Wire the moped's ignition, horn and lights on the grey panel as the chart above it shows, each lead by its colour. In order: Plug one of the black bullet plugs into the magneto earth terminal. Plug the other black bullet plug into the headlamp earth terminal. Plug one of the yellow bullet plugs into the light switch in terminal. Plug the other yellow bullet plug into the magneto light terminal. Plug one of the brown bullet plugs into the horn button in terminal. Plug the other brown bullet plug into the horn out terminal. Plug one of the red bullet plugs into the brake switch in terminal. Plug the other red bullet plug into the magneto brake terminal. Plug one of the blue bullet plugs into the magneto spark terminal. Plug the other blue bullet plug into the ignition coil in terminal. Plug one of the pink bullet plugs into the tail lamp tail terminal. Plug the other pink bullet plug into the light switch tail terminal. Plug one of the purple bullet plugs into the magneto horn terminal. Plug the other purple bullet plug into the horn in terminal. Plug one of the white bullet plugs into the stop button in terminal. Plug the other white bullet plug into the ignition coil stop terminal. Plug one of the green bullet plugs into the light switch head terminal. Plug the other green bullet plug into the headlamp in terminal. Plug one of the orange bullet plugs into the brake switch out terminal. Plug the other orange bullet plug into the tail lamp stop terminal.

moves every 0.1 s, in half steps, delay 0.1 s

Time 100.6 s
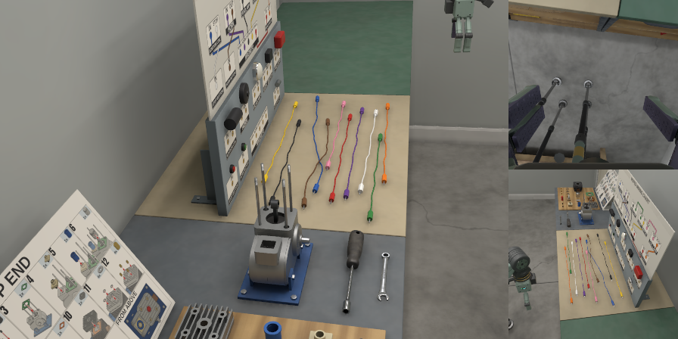C531 R642657668500600500513500599120e726620692

hold
B503503499
B512509495
B525518490
B537526486
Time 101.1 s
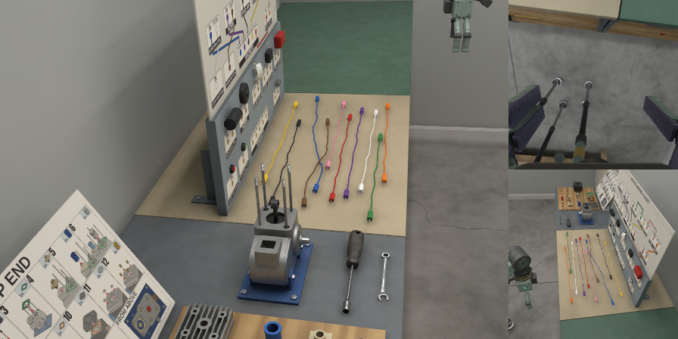C531 R638657667500600500515500599120e722620690

B545532483
B550536480
B550536480
B546533482
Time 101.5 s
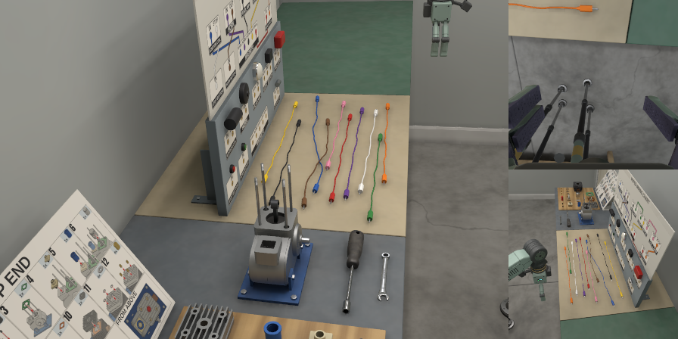C531 R620657662500600500520500598120e705620680

B539528485
B529521488
B517513493
hold
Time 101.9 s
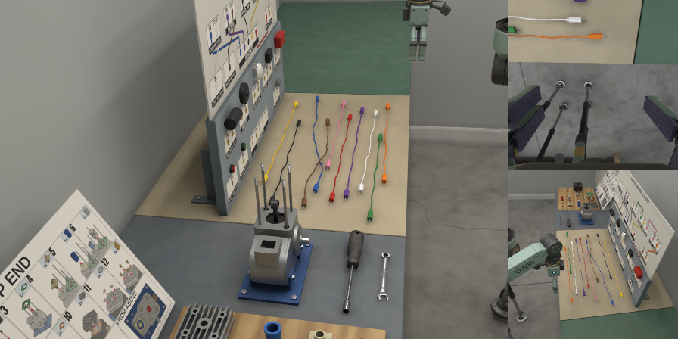C531 R608657659500600500523500597120e694620674

hold
hold
hold
hold
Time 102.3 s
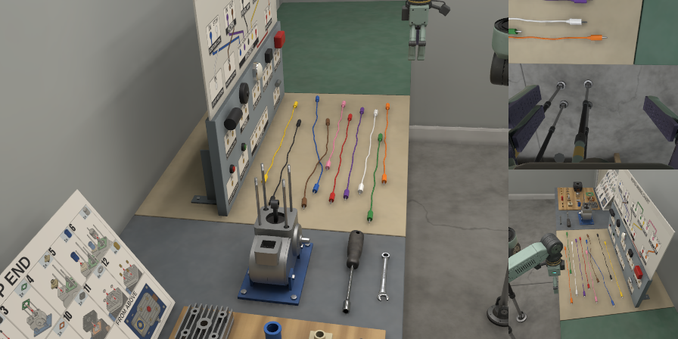C531 R608657659500600500523500597120e694620674

hold
hold
R489500487495504504460
R474498472489508508460
R453496444478518515460
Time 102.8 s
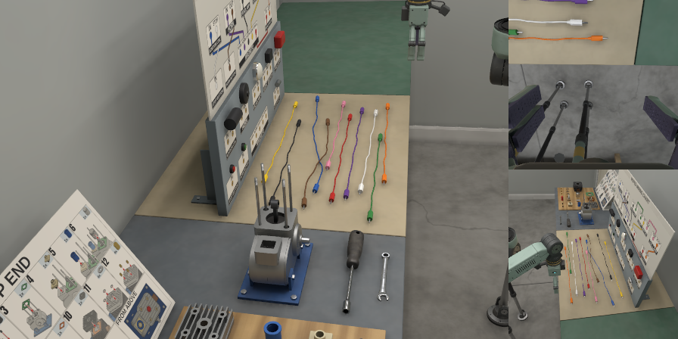C531 R607657658499600499524501597119e694620674

R435490419466526520460e476510514
R421480390453536522460e471510516
R418466375444542519460e468510517
R419452369435546514460e466512516
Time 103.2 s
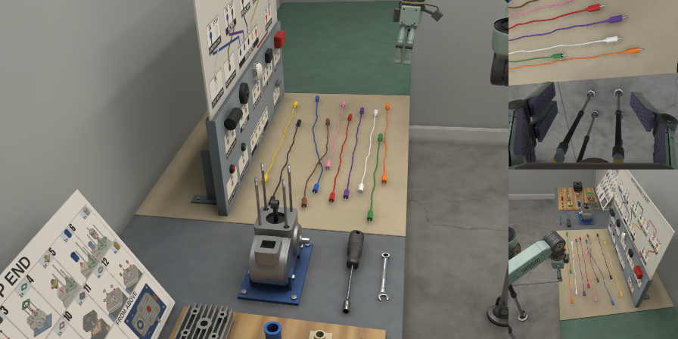C531 R595655643485597479539526588089e688621677

R426438370429548509460e467512514
R429422372422548500463e467510514
R435410377417548493500e469504510
R440402389415546485500
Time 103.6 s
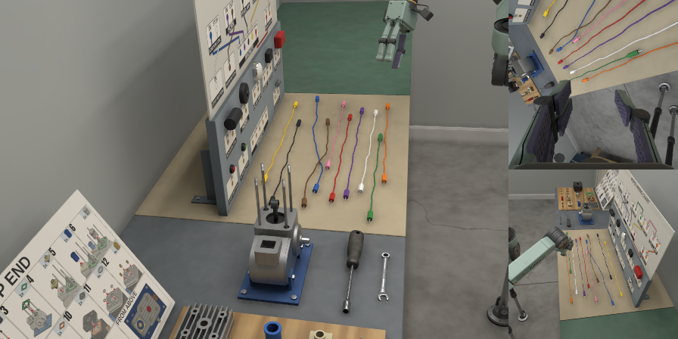C531 R579643616467577445561562550053e681622680

R447396402414544478500
R450394417412540470500
R452392430410538464500e473494503
R454396447410534460500e476494503
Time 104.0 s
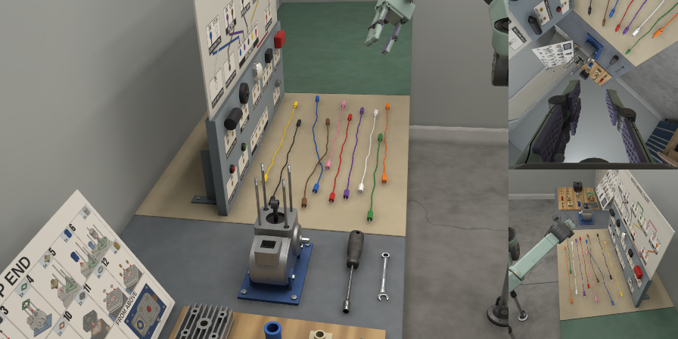C531 R568622595455542422578562489034e674621681

R455402461414530457500e476494503
R454408477413526454500e470500504
R454416488414524453500
R453424499413522450500
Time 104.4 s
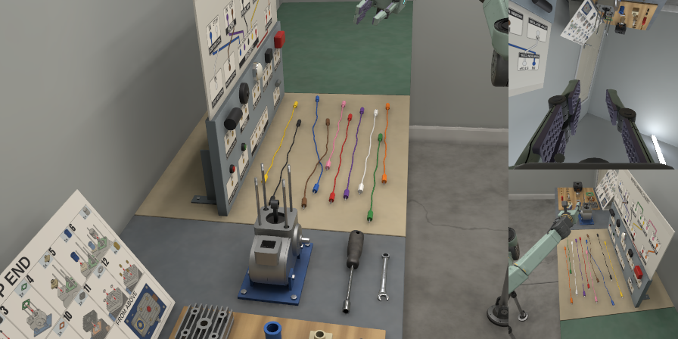C531 R559602587444508417583516446034e669619681

R452436508416518449500
R448448515415516446500
R447460521415516446500
R449474527415516446500
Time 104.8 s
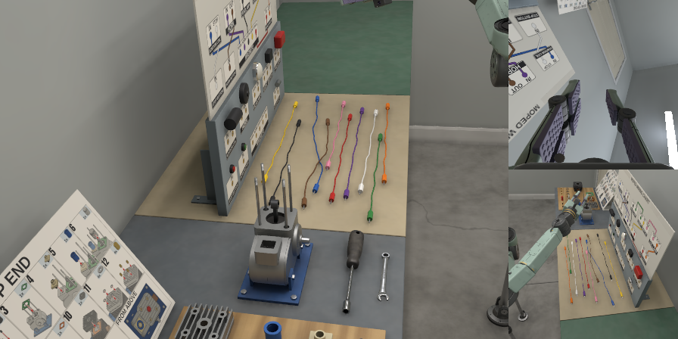C531 R549588588432484428569452445034e662620682

R450486529417514447500
R450500532420514447500
R451512535418514446500
R456526535416516445500
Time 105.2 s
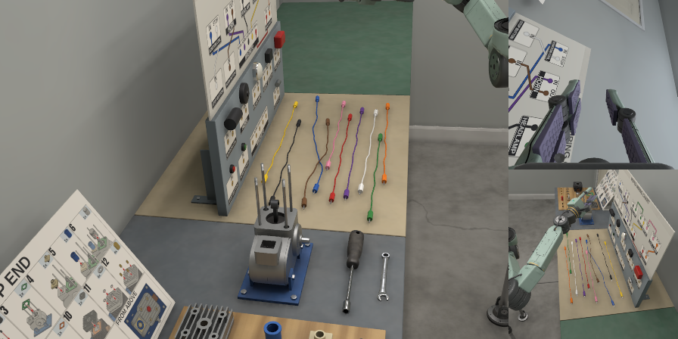C531 R538585593418477448537409483034e652625684

R457540536416518445500
R464554533420522447500
R471564532421524445500
R478578531421528445500e445522488
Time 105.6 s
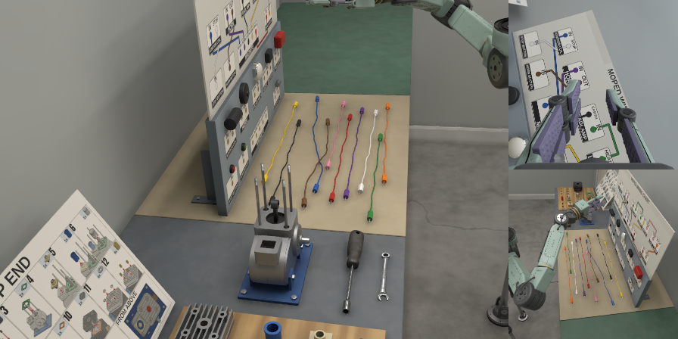C531 R529592600405487470501407537034e638636684

R486586529424532447500e454510488
R500598525425538445500e453504486
R512606523426542443500e456500485
R530610521432548444500e457496483
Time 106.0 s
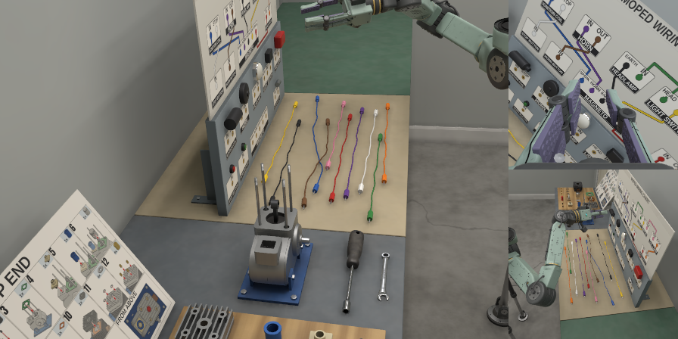C531 R527613607402520494485451586034e626641681

R543610521438554447500e460496485
R552598517449552451500e468486484
R553582516461548458500e475484488
R544558511475536470500e494470494
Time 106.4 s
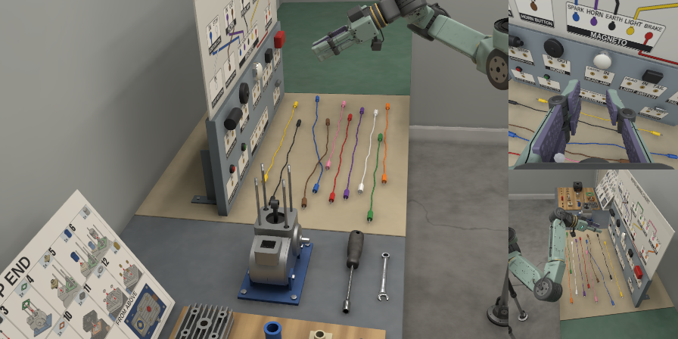C531 R535632610414550510505489599034e620640679

R530536508486524481500e506460497
R515516506494512490500e512466500
hold
hold
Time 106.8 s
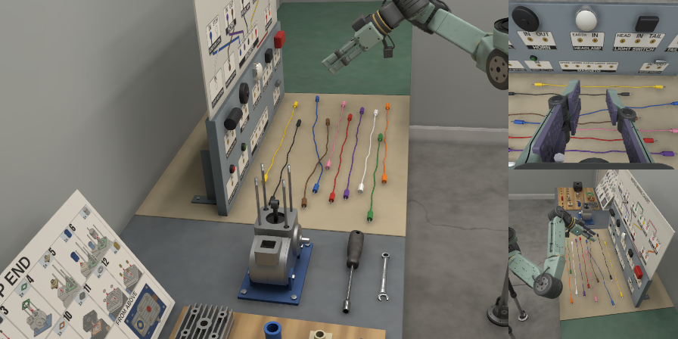C531 R541641612425564518523500597034e620634679

hold
R495506504497508496500e504476497
R491516511496518491500e502454492
R486532522494532483500e496432482
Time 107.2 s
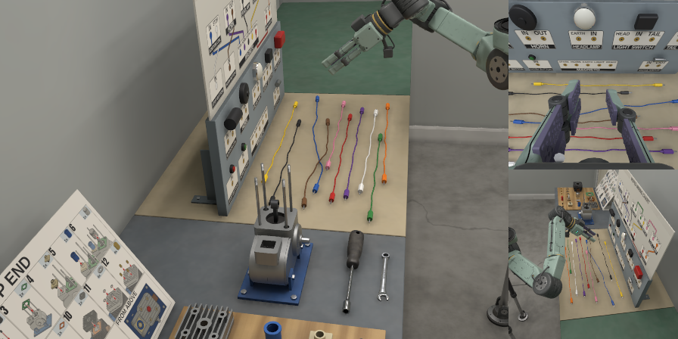C531 R541642613427566520527501596034e621629678

R479546530490544476500e481430471
R475552537485554473500e462454465
R474556538481560471500e451482468
R475558537478560474500e460478469
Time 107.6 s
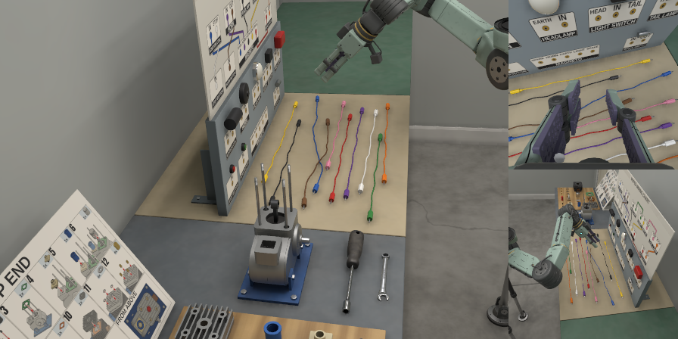C531 R537650618445577533552501585034e617620674

R475556537476560478500e468486475
R475554537474560481500e468512484
R473558536470560484500e472518489
R473558536468558487500e483512493
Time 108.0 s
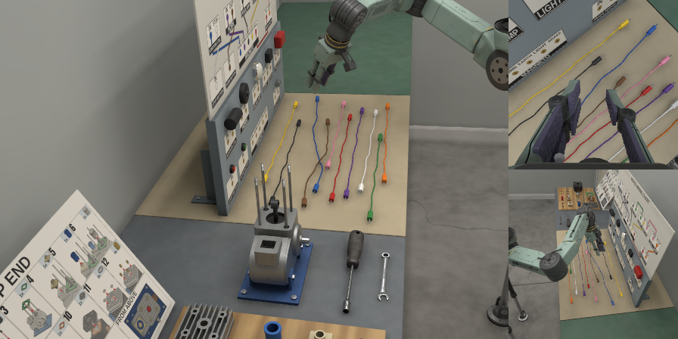C531 R532661626475590536584501555034e609619668

R473556536469558490500e488524500
R471556536467558493500e487546507
R467560539467558498500e491556511
R461558545470554501500e496556511
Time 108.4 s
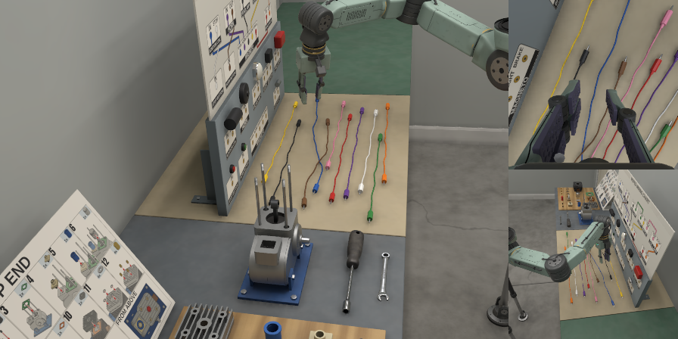C531 R526673633495598520599502515034e605625668

R462554548473548503500e499550511
R471540536482532504500e502534508
R482524524489520503500
R491508509
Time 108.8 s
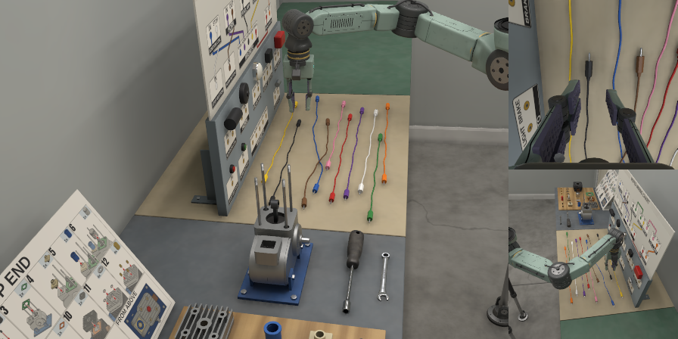C531 R519684642499600502598502481034e605635670

hold
R498500499
R500500500
R500502500500500500486
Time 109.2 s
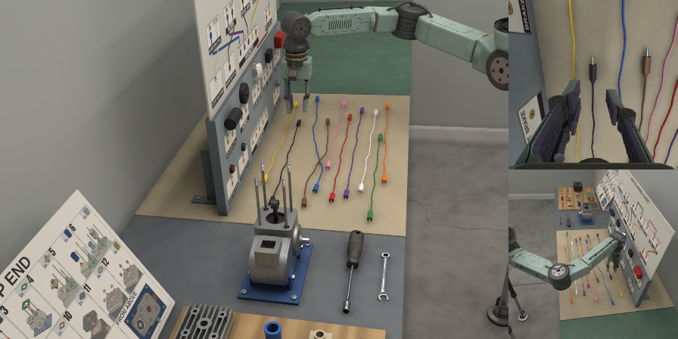C531 R518685643498600500597502477034e605636670

R500508500
R499518502
R499532502
R498544504502502501500
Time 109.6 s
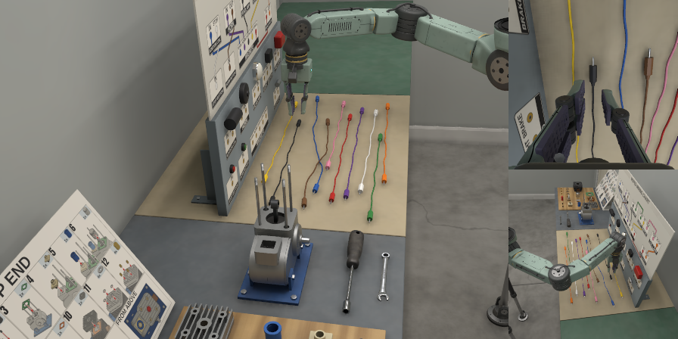C531 R518688644498600500597502477020e605637670

R499546502
R499542502e501518503
R500528500e505506503
R500514500e502504501
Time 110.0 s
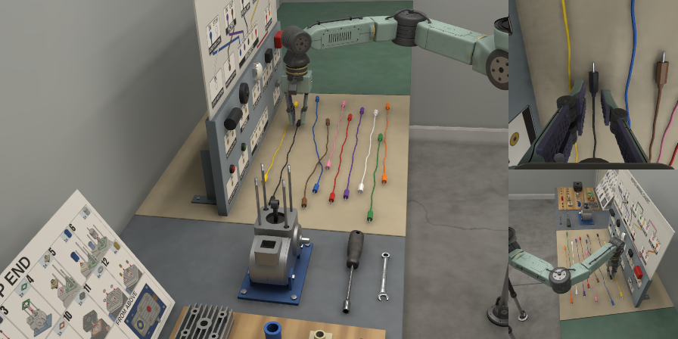C531 R517697644497600501597503477020e605642671

R500506500e500504500
hold
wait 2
R499502502
R499504502
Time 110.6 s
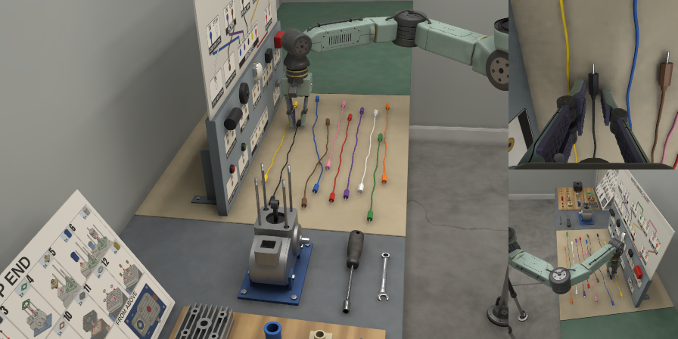C531 R517698644497600501597503476020e605642671

R500506500
R500506500
R500506500
R500506500
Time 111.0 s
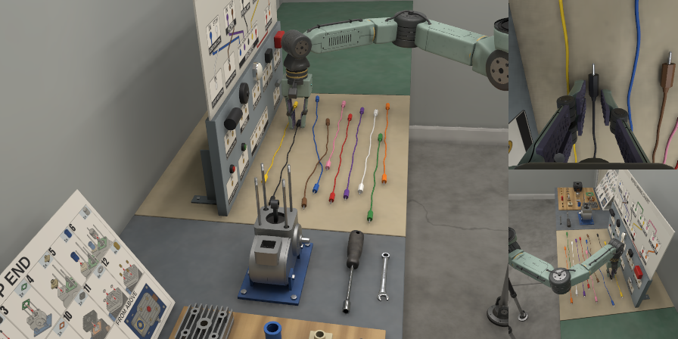C531 R517699644497600501597503477020e605643671

R500506500
R500500500
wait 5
R502498501497502501500
R502498501497502501480
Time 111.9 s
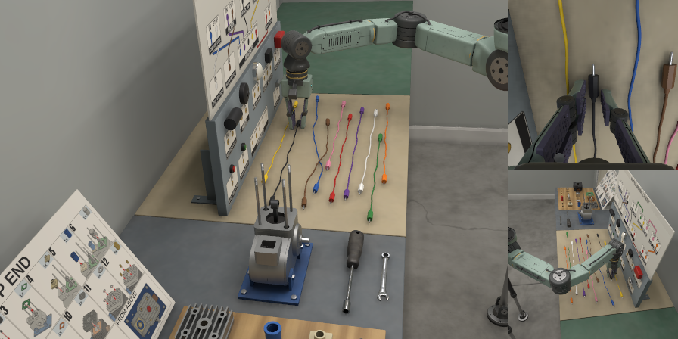C531 R517700644497600501597503476020e605643671

hold
hold
hold
hold
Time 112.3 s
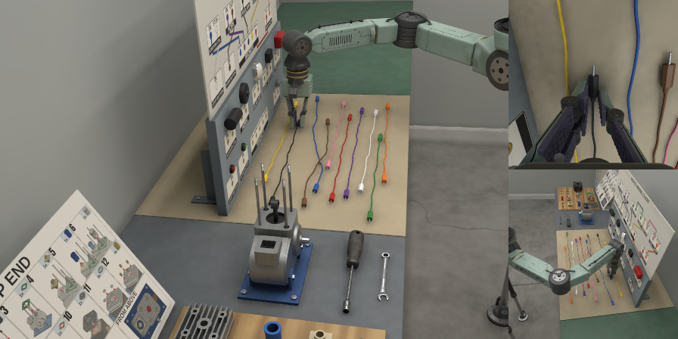C531 R518699644497600500597503476012e605643671

hold
hold
hold
hold
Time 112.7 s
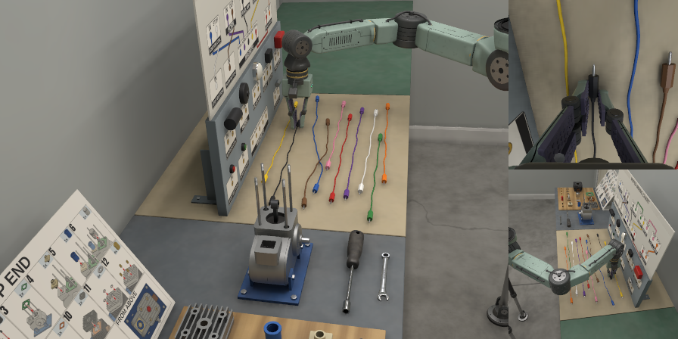C531 R518699644497600500597503476011e605643671

hold
R500492500
R501480498
R501454498503494499500
R502436496505486498500
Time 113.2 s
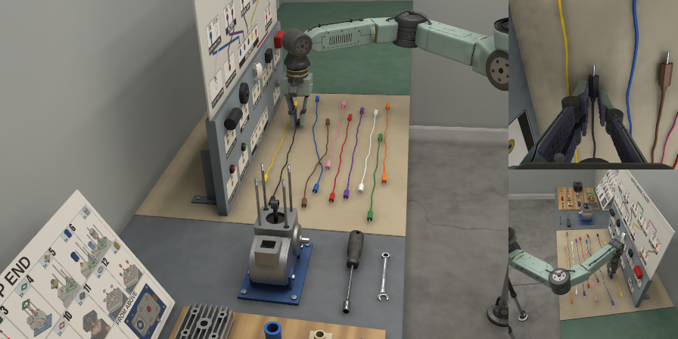C531 R518698644497600500597503476011e605642671

R502436483513466498500
R505454466520448497500e485456482
R504480452523438499500e483464481
R504496447527434501500e489476487
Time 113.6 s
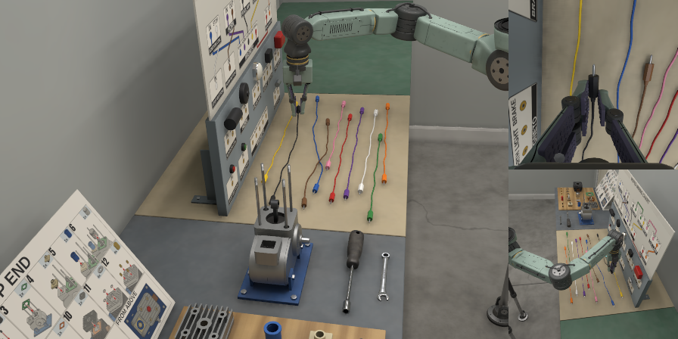C531 R518685639497599510600503504011e603633668

R503508449525436505500e491486491
R502508446523436508500e497490496
R502508446522434510500e503490499
R502506446520434513500e509492505
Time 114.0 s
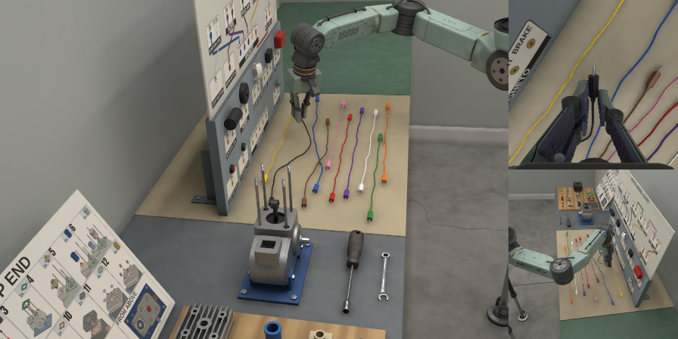C531 R519687628485596524587502548011e602631667

R500508445519434515500e511492506
R497510448515434518500e515500510
R476516457514434519500e512512511
R456522469512438520500e509522512
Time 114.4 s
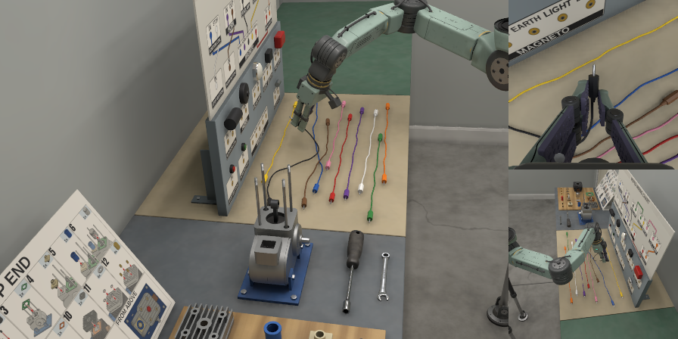C531 R519688619466591525560501580011e603630668

R439526487507452516500e501530507
R435524503505468512500e495528502
R447518509502482508500e494520499
R467510509500490504500
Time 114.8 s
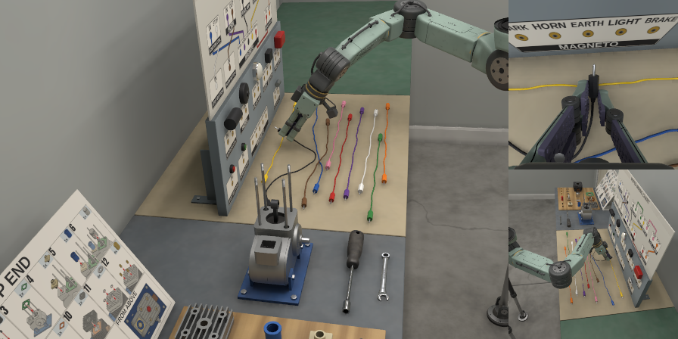C531 R506693615448584515527500596011e603635669

R485504506
hold
hold
hold
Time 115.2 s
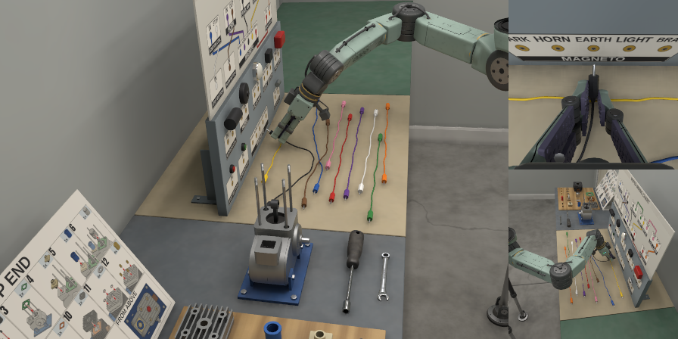C531 R504694616446583513524500597011e603636669

R499500502
hold
hold
R493498501
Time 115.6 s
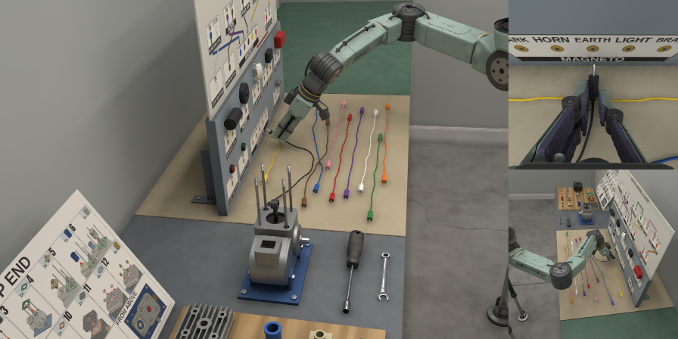C531 R503694616446583513524500597011e603636669

R486498501
R483496502
R483498502
R483498502
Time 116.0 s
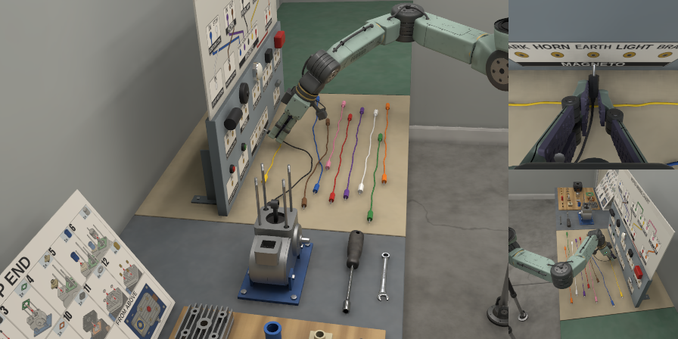C531 R501694616447584513524500597011e602637668

R485500503
R486500504
R491498504
R495496502501500503500
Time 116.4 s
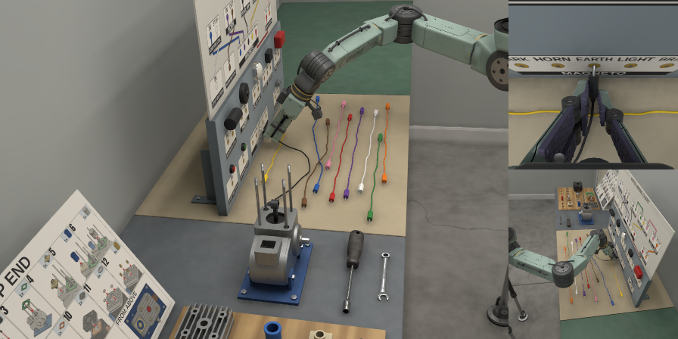C531 R498694617447584513524500597011e600637667

R496494503502500505500
R499490502503498511500
R502484501503498515500e517490511
R503480499504498518500
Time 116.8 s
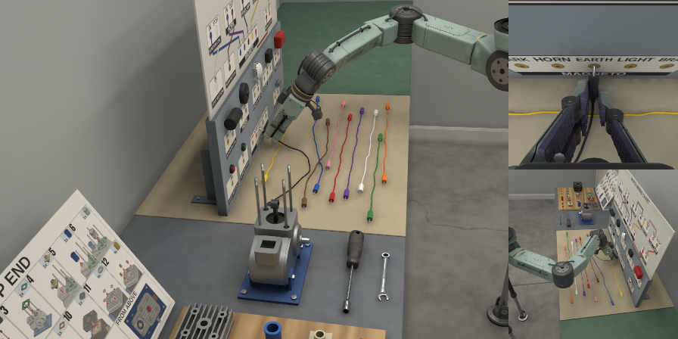C531 R498693617445582513524500597012e601637667

R502478501504498518500
R499478502504498518500
R496484503505498516500
hold
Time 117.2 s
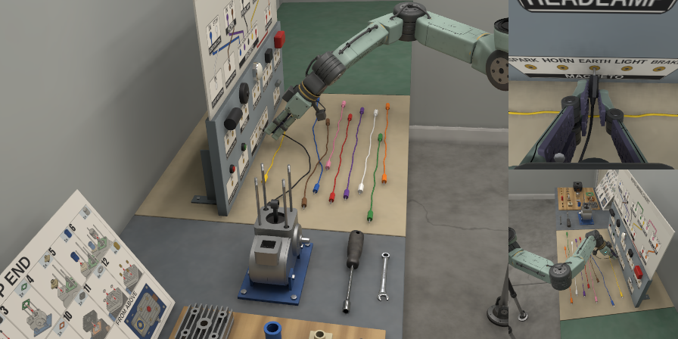C531 R499691617436576514522501598012e604636670

R497492501
hold
hold
hold
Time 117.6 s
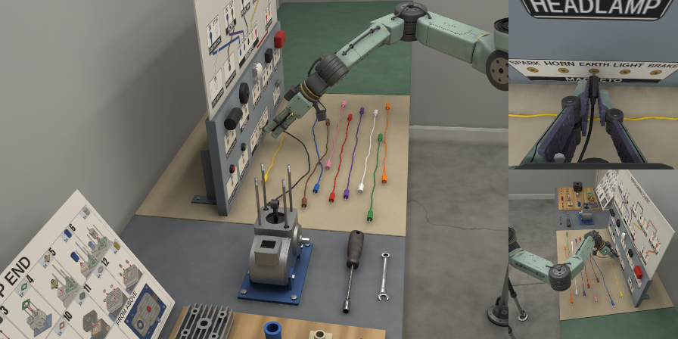C531 R499690617433573515522500598012e605637670

R493496501
R487498502
R485498503
R485498503
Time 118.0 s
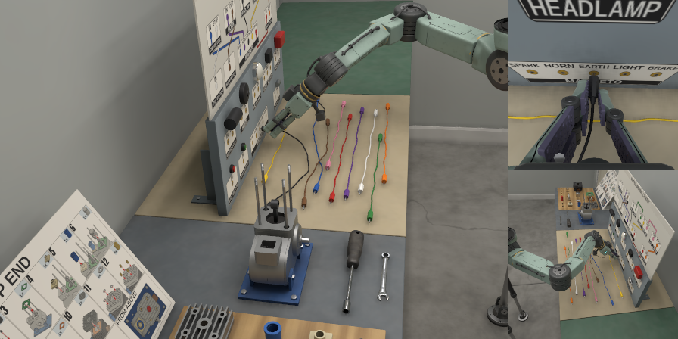C531 R498690617433573515522500598012e604637670

R482500504
R482500504
hold
R485500503
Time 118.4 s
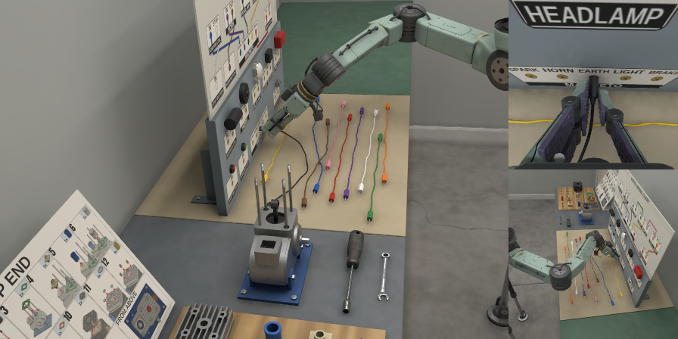C531 R497690618433573515522500598012e604637669

hold
hold
R493498501
R500498500
R501498498
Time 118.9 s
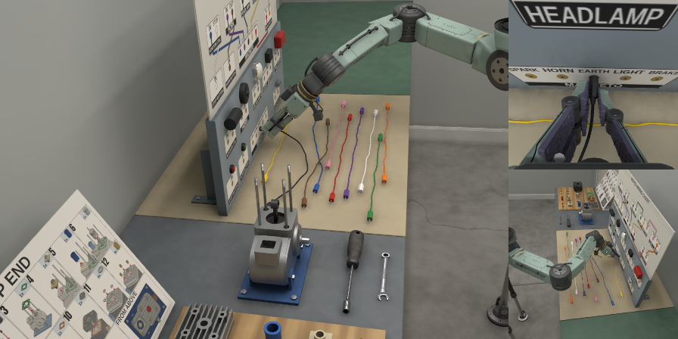C531 R497690618433573515522500598012e604637669

hold
R501496498
hold
R501496498499498502510
Re504494502
hold
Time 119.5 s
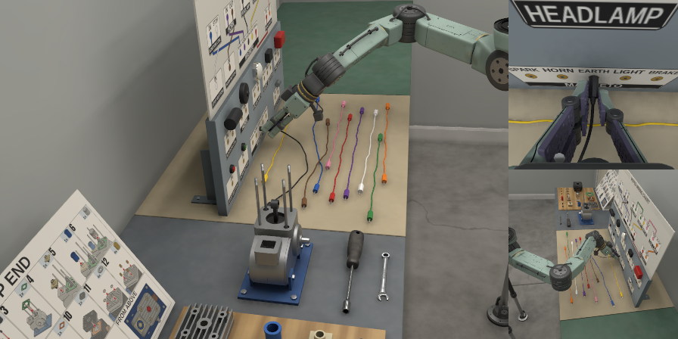C531 R497689618433573515522500598013e604638670

hold
hold
R507498499
R517494498
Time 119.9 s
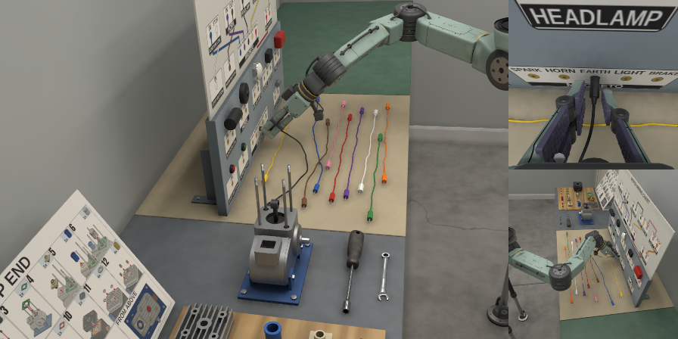C531 R497689617432572514521501598022e604637670

R533486493
R552478488499496497500e530480516
R574474482499488493500e543470521
R585474474499480486512e547468522
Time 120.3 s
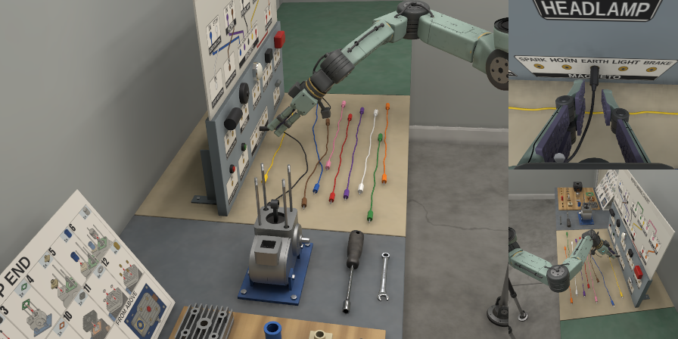C531 R504686616432572513520501598022e608635672

R572478444499466477500e522468505
R548482412501452466500
R508486386502446463500
R472490377504448463500
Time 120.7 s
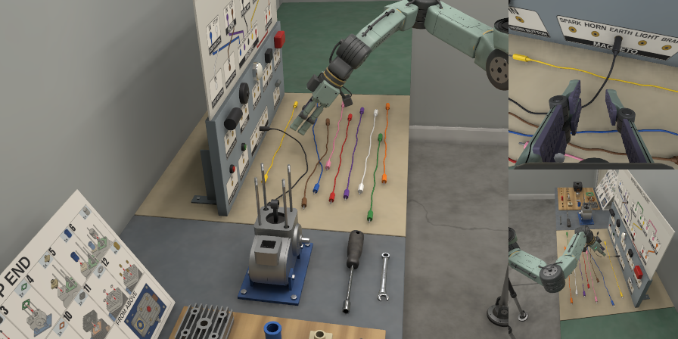C531 R518682605443582499498499600034e613629673

R454494372508448465500e382494403
R452494373509448466500e383496385
R452494375513450468500e392498369
R451494374516450470500e397502347
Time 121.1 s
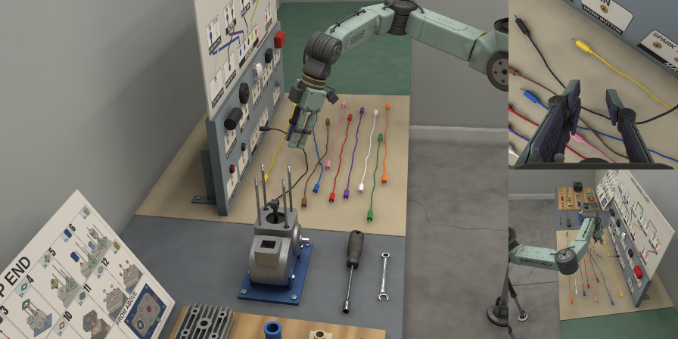C531 R510680580468594487462500592034e590627655

R450500379519450474500e411504330
R449504381520452477500e429508314
R453518394519458483500e450516322
R462530412517466489500e467522336
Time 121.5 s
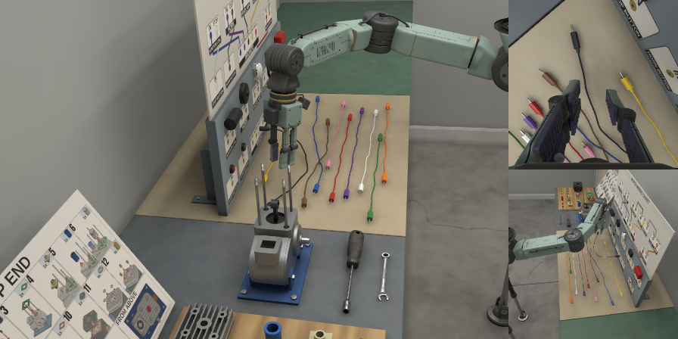C531 R499680552495600493429501570034e569629611

R473530446513478493500e489518384
R482522470506488497500e496514429
R489510494
R496504500501500503500
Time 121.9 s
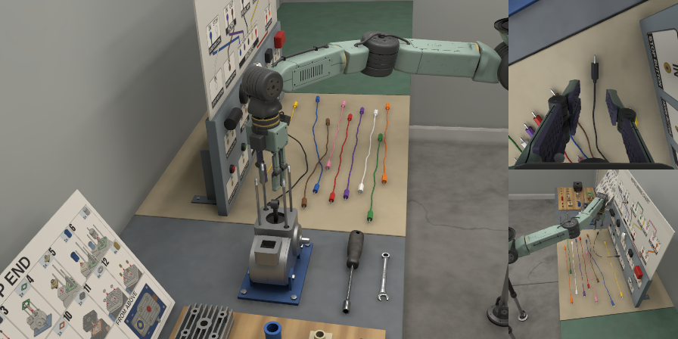C531 R495685541501600500420501560034e567632594

hold
hold
R499512502500500500486
R498526499
